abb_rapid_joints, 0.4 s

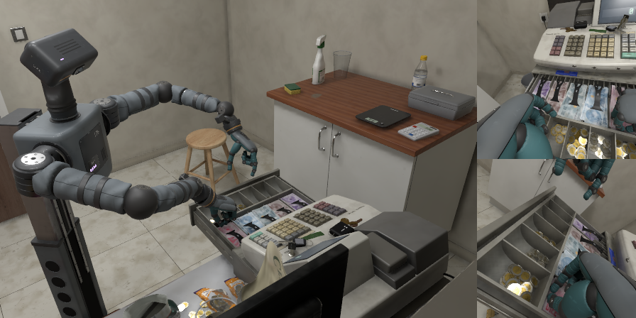R joints 80 7 -112 84 -133 42 -120, 453 110 85, 0 0 -100, 74 67 0, 0, tips 15 39 123, 16 55 125, 6 43 73, -10 40 65, -22 39 59. L joints 86 68 -95 86 107 -48 9, 496 264 202, -17 -37 -91, -98 18 12, 47, tips 15 -4 124, 15 -89 125, 6 -43 74, -10 -40 66, -22 -39 59. Torso joints 760. Camera 696 -899 922, -15 85 -50, 99 15 -4
T_ROB_R: MoveAbsJ [80.2,7.0,-111.8,84.4,-133.4,41.5,-119.6], vmax, fine, tool0;
T_ROB_R: g_MoveTo 0.0;
T_ROB_R: Set_thumb [14.9,38.9,123.4];
T_ROB_R: Set_index [16.3,55.1,124.5];
T_ROB_R: Set_middle [6.3,43.2,73.0];
T_ROB_R: Set_ring [-9.9,39.8,64.6];
T_ROB_R: Set_little [-21.5,39.0,58.7];
T_ROB_L: MoveAbsJ [85.7,67.7,-94.9,86.3,107.1,-47.7,9.1], vmax, fine, tool0;
T_ROB_L: g_MoveTo 47.1;
T_ROB_L: Set_thumb [14.8,-4.2,124.1];
T_ROB_L: Set_index [15.2,-89.3,125.3];
T_ROB_L: Set_middle [6.0,-43.4,74.0];
T_ROB_L: Set_ring [-9.6,-40.5,66.1];
T_ROB_L: Set_little [-21.5,-39.2,59.0];
Set_torso [759.5];

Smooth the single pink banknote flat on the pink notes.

T_ROB_R: MoveAbsJ [79.7,6.6,-112.0,83.5,-133.5,41.2,-119.7], vmax, fine, tool0;
T_ROB_R: g_MoveTo 0.5;
T_ROB_R: Set_thumb [15.4,36.5,124.7];
T_ROB_R: Set_index [15.3,57.8,126.2];
T_ROB_R: Set_middle [6.3,43.2,74.0];
T_ROB_R: Set_ring [-9.9,39.8,66.6];
T_ROB_R: Set_little [-20.6,38.9,59.3];
T_ROB_L: MoveAbsJ [85.6,67.6,-94.8,86.1,107.2,-47.7,8.9], vmax, fine, tool0;
T_ROB_L: g_MoveTo 46.9;
T_ROB_L: Set_thumb [14.8,-4.3,124.2];
T_ROB_L: Set_index [15.3,-89.5,125.2];
T_ROB_L: Set_middle [6.0,-43.6,74.0];
T_ROB_L: Set_ring [-9.6,-40.5,65.7];
T_ROB_L: Set_little [-21.4,-39.3,59.1];
